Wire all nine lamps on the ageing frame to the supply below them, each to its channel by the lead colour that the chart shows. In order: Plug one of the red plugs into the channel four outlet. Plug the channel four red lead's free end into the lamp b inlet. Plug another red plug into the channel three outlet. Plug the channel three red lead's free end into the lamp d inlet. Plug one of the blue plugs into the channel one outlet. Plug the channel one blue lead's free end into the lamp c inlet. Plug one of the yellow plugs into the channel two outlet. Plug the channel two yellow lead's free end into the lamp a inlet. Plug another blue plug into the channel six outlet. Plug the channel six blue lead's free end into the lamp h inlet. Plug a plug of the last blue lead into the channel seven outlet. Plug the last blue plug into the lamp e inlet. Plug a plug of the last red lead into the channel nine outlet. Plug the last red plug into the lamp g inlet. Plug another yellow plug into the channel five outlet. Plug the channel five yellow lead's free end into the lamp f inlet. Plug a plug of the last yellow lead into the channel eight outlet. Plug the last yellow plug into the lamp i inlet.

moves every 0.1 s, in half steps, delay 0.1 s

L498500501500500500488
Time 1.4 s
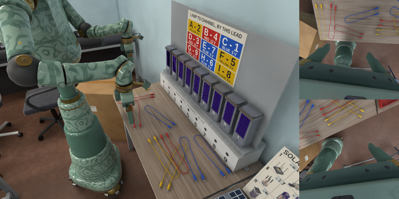C539 R471636403500600500521500402110e407562374 L462637520500600500521501402110e396592547

L495496511500500497500
R498498501 L490490527501500494489
L479482552501500492500
R498498501 L467472578503500488488
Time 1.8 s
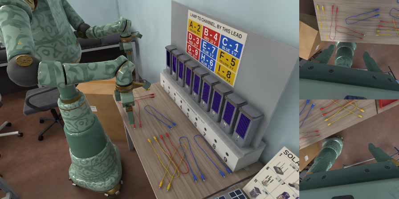C539 R471636403500600500521500402110e407562374 L460635526504600501521500402086e392595550

L460468595504500485500
L458466602503500483488e436526559
L457466605503500483500e436520566
L459466604505500484488e438514567
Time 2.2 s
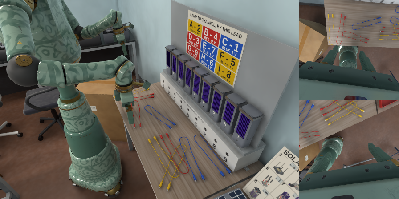C539 R471636403500600500521500402110e407562374 L452628544515599503521499402062e381600558

L459466604505500484500e439506569
L459466604505500484489e435500574
L458466602504500485500
L458466599503500483488
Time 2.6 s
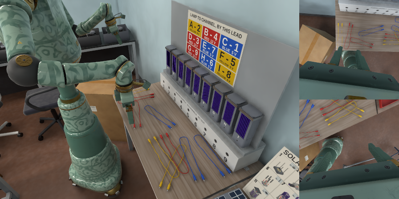C539 R471636403500600500521500402110e407562374 L442619568529596506521500402039e364601578

L467472583502500486500
L476480559503500490500
L489488533
L497494512502500499500
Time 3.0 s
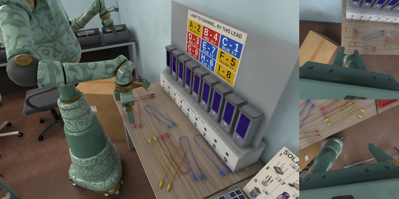C539 R471636403500600500521500402110e407562374 L436615581536593507521500402027e355599587

hold
hold
hold
R499498506
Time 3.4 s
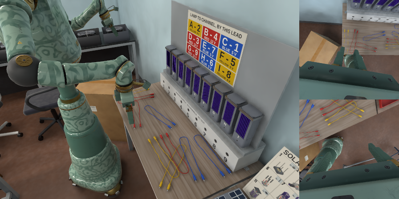C539 R471636403500600500521500402110e407562374 L436614582536593508521500402027e354598588

R499500523502496499500
R498504551503490498500e497532517
R494502581506484495500e493554532
R491494607507480493500e488568545
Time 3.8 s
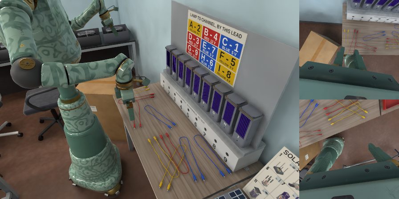C539 R470636413502600503528502404110e407568377 L437614582536593508521500402027e354598588

R492484619508482487500e485578558 L498500501
R494474621509486481500e477586571
R494460611508492477500e470586581
R494448591507498475500e463580589
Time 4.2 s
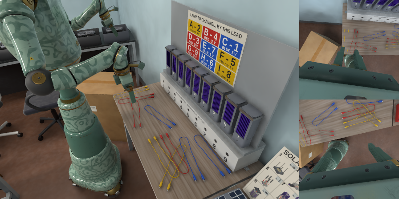C539 R469632436512599508538503407110e404581387 L436615582536593508521500402027e354598588

R495444565507508475500e458570592
R493444542504516478500e457558590
R491450521502518482500e459546584
R489460505502520486500e464534570
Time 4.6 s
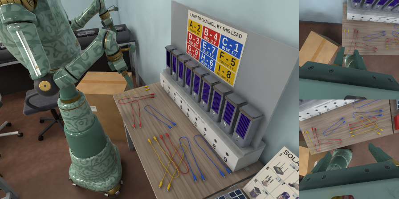C539 R467619448531594510530501405110e393599410 L436615582536593508521500402027e354598587

R489472495501518492500e473522554
R493482493501512494500e483512535
Re492506516
hold
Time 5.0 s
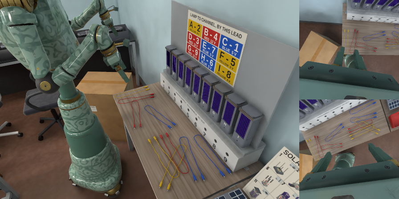C539 R465615447537593508521501402110e389602418 L436615582536593508521500402027e354598588

R500500500
hold
hold
B502496503
B505488509
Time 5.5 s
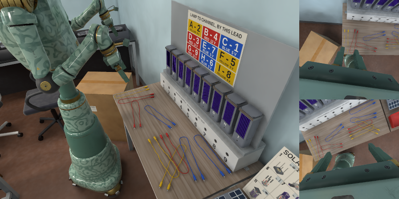C539 R465615448537593508521500402110e389602419 L436615582536593508521500402027e354598588

B510478516
B515467524
B519458531
B522451536
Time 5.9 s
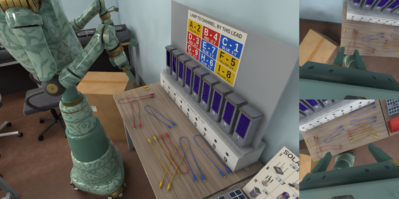C539 R477615443536593511528500404110e403602409 L439615575536593510528500404027e356598575

B525445540
B527442543
B528441544
B528441543
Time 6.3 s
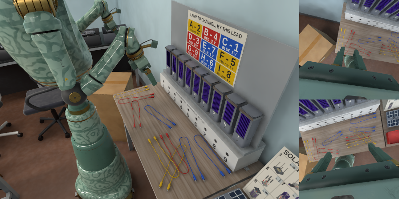C539 R497615437535593515538500408110e423602397 L444614564535593514538500407027e361598558

B526444541
B523449537
B520456532
B516465525
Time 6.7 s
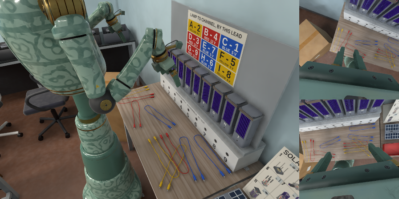C539 R519615433532593519549501413110e451602385 L452614553532593518548500413027e370598537

B511475518
B506485510
hold
hold
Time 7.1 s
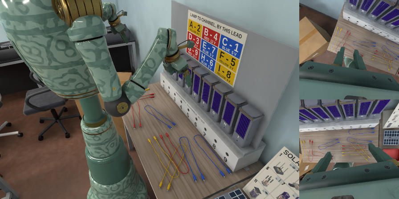C539 R528615432531593520553501415110e465602380 L456615549531593520552500415027e375598527

hold
hold
hold
hold
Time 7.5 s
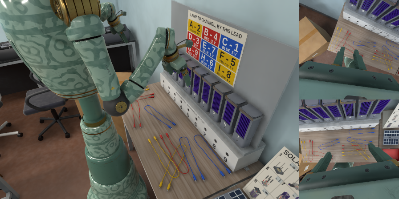C539 R528615433532593520553500415110e465602380 L455615550532593519552500415027e375598527

R500502500 L500502500
R497508500e502508496 L498508501e497504510
R497516500e505516494 L497516500e493510515
R500522500e505524494 L500522500e493518515
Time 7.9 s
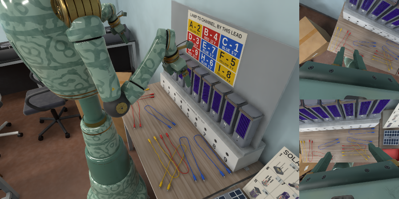C539 R527616433532593520553500415110e465602379 L455616550532593520552500415027e375598528

R501528502e505528494 L502528499e495524514
R500536500e505534494 L500536500e493528515
R500542500e504538492 L500542500e492532513
R497548500e502538489 L498548501e491534511
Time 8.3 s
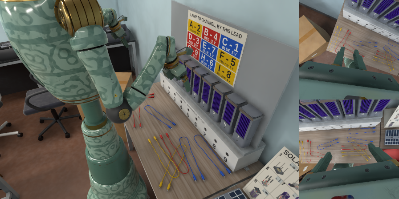C539 R528623433532593520553500415110e466608378 L455623550532593520552500415027e373603531

R499550498e501538487 L498550501e490534510
R500544500e503538493 L499544498e494534509
R500542500e504538495 L500540497e495534511
R500540500e504538495 L500540500e497536510
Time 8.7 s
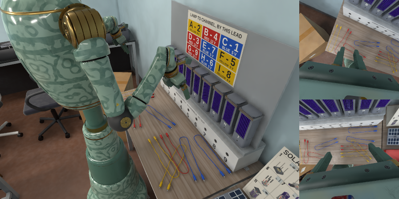C539 R528635433532593520553500415110e467619375 L455634549532593520552500415027e372613533

R500540500e504540495 L500542500e497536510
R500540500e504540495 L500542500e497536510
R500538500e505540496 L500538500e499536508
R500540500e504540495 L500538500e499536508
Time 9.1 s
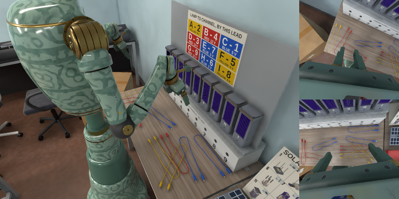C539 R528643433532593520553500415110e467625374 L455643550532593520553500415027e371618535

R500540500e505540496 L499540498e497536510
R499542498e504540495 L499542498e497536510
R499540498e504540495 L500540500e499536508
R500544500e504538495 L500542500e497536507
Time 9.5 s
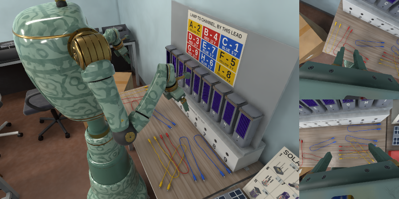C539 R528652433532593520553500415110e468634374 L455651550532593520552500415027e371626537

R500542500e504538495 L500542500e497536507
R500540500e504538495 L500542500e497536507
R500538500e505538496 L498540501e499536508
R500538500e506540495 L497538500e497536510
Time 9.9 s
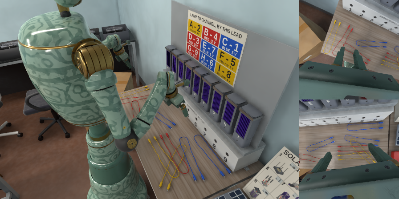C539 R528662433532593520553500415110e469644372 L455662550532593520552500415027e370636539

R499542498e505540494 L499542498e497536510
R499542498e504540495 L500542500e500536510
R500544500e504540495 L500542500e499536508
R500542500e506538495 L500540500e500536510
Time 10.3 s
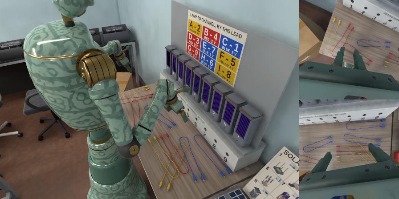C539 R528670433532593520553500415110e470651371 L455670550532593520552500415027e370642540

R500542500e506538495 L500542500e500536510
R500540500e506538495 L500540500e500536510
R500540500e506538495 L500540500e500536510
R500542500e508538494 L500542500e500536510
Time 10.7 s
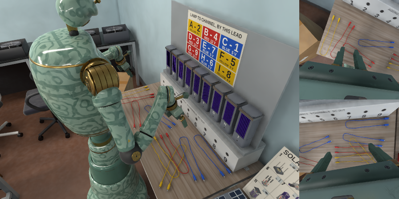C539 R528679433532593520553500415110e471659370 L455679550532593520552500415027e369650542

R498542501e508538494 L500542500e500536510
R499542498e507538493 L500542500e498534511
R499540498e507538493 L499542498e498534511
R499544498e507538493 L499544498e498534511
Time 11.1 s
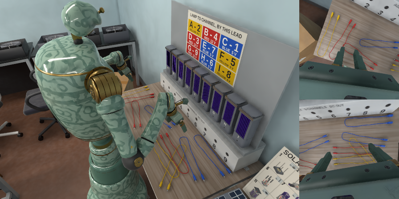C539 R528689433532593520553500415110e473670368 L455689550532593520552500415027e369660545

R500542500e510538493 L500542500e499534513
R500544500e511536492 L500542500e499534513
R500544500e510536490 L500542500e499532513
R500542500e512534489 L500542500e501530514
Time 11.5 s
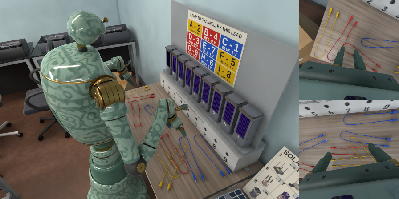C539 R528699433532593520553500415110e475678366 L455699550532593520553500415027e369667548

R500536500e515532489 L500538500e500528517
R499530498e517530490 L500532500e501526519
R499526498e520526490 L500524500e502522520
R500518500e519514489 L498516501e500512517
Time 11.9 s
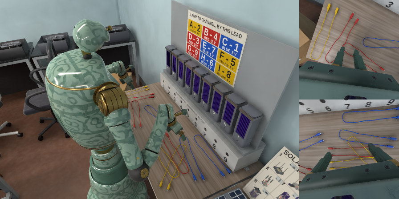C539 R528706433532593520553500415110e478684364 L455706550532593520552500415027e369673552

R500510500e515502489 L499510498e499500513
Re509494491 L499504498e499494508
hold
hold
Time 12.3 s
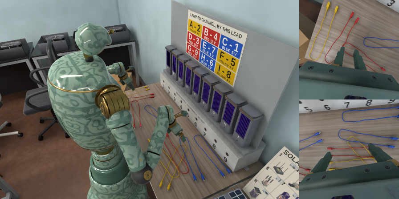C539 R528707433532593520553500415110e481684362 L455707549532593520552500415027e369672554

hold
hold
L516510508502506499500
L537524517502514496500
L567542528504526492500
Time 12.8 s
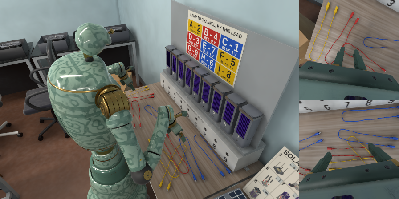C539 R527707433532593520553500415110e481684362 L456708550532593519551500414027e370673554

L589558537505534489500
L600566543505538486500
L602568542504538485500
L587566536503532488500
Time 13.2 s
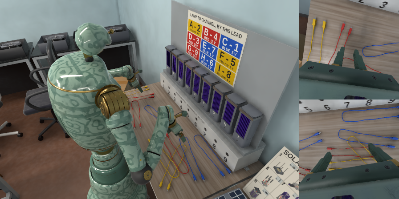C539 R528707433532593520553500415110e480684362 L476721559543589512527500404027e382678552

L568562525503522490500
L542550514501512494500
L521534505
L507516500
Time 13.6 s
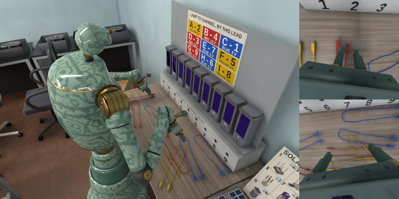C539 R528707433532593520553500415110e481684362 L489733564549587506513500401027e391681550

L502504499
hold
hold
L501508502502498499496
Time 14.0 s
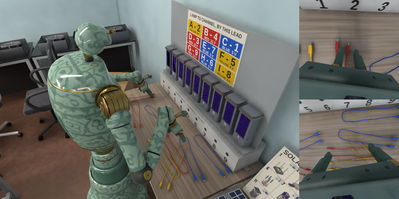C539 R528707433532593520553500415110e480684362 L489735564549587506513500401027e391681550

L502520503502494499500
L504528505500492500500
L504530502
L504520499
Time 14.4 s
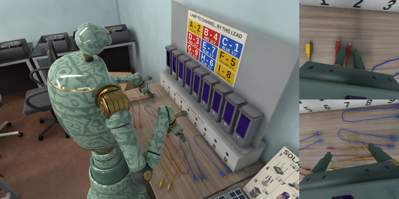C539 R528707433532593520553500415110e480684362 L490740565549587509517500402023e393683548

L500504500
L500498500
L500506500
L502512499
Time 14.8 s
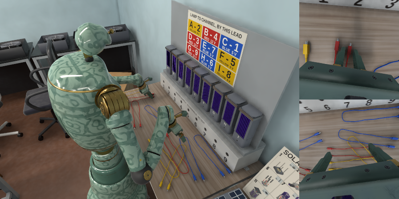C539 R528707433532593520553500415110e480684362 L490741565549587509517500402023e393683547

L500510500
L500512500
L500510500
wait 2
L500508500500500500476
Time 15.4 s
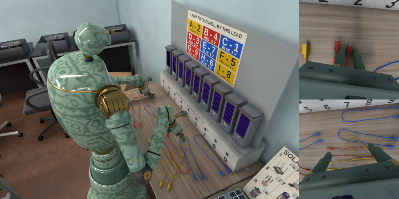C539 R527707433532593520553500415110e480684362 L490741565549586509518500402023e393683547

hold
hold
hold
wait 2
L500492500
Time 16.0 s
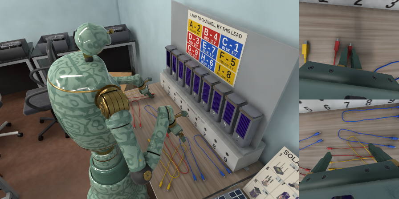C539 R527707433532593520553500415110e480684362 L490741565550586509518500402011e393683547

L503470498
L515436484498498501500
L526416464498494501500
L540414436500492500500
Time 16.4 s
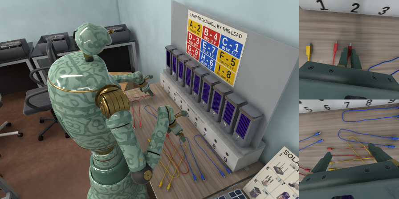C539 R528707433532593520553500415110e481684362 L493730561549587510520500402011e395682548

L553428412500490500500
L557452392500488500500
L558474379500488500500
L564488380500488500500
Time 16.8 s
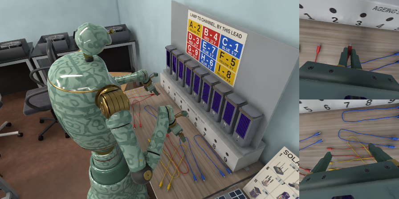C539 R528707433532593520553500415110e480684362 L504720543548587513526500404011e405686542

L575494392500488500500
L594498415500488500500
L605502441502490499500
L598512471502494499500
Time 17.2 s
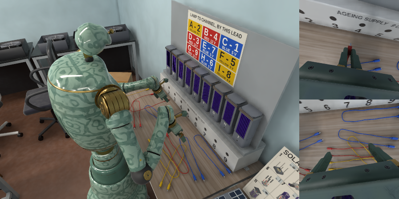C539 R528707433532593520553500415110e480684362 L522719522546587517535500406011e424688526

L577522494
L546526506499500498500
L522524506
L506514505499500498500
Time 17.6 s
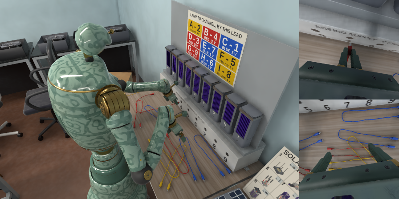C539 R528707433532593520553500415110e480684362 L536724521546587519537501407011e439680520

hold
hold
hold
L500498507
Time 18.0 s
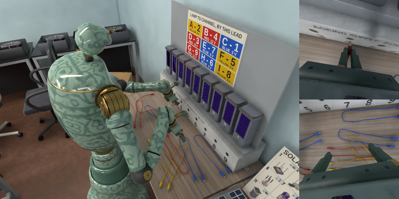C539 R528707433532593520553500415110e480684362 L537725521546587519537500407011e440680521

L503498510500498503500
L507498510
L512498506
L514500505
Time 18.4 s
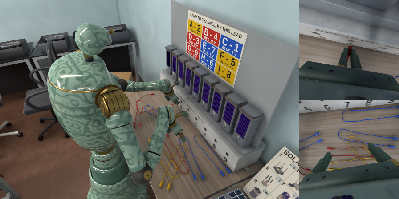C539 R528707433532593520553500415110e480684362 L538725523545587519538500408011e442678521

L514500505
L514498505
L517500507
L517500507
